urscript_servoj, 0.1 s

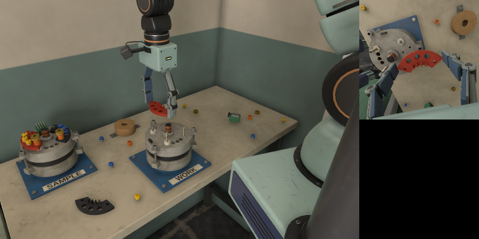R joints -26 29 1 108 -1 43 -84, 452 209 158, 1 0 -100, 93 37 1, 102. Torso joints 377. Base. Camera -203 349 513, 82 -25 -52, -29 -96 0
servoj([-0.4539, 0.5051, 0.0130, 1.8839, -0.0172, 0.7439, -1.4687])
rq_move(66)
set_torso([0.377])
set_base([0.000, 0.000, 0.0000])

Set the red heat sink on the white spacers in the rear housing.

servoj([-0.5189, 0.4232, 0.0329, 1.9958, -0.0226, 0.7302, -1.3885])
rq_move(83)
